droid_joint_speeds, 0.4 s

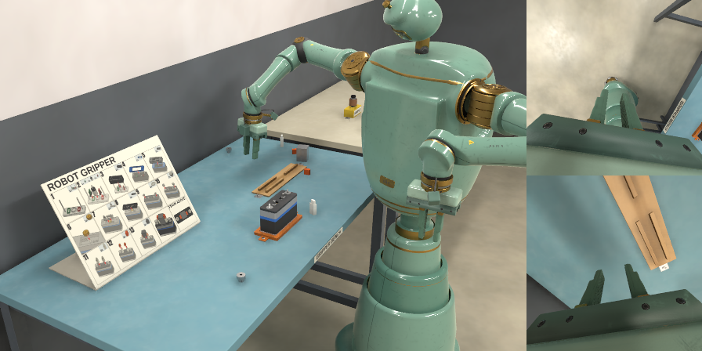R joints 53 98 -71 116 102 -75 36, 316 -503 104, 6 -4 -100, -11 99 -5, 38. L joints 99 77 -98 126 121 -104 -74, 364 340 187, 1 0 -100, 41 -91 0, 23. Torso joints 382. Base. Camera 1299 1056 845, -50 -76 -41, -83 56 -2

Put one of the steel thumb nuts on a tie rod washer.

[0.04, 0.22, -0.31, -0.49, 0.11, 0.51, -0.41, 0.61, 0.00, 0.00, 0.00, 0.00, 0.01, 0.00, 0.00, 0.79, -0.001, 0.000, 0.000, 0.000]
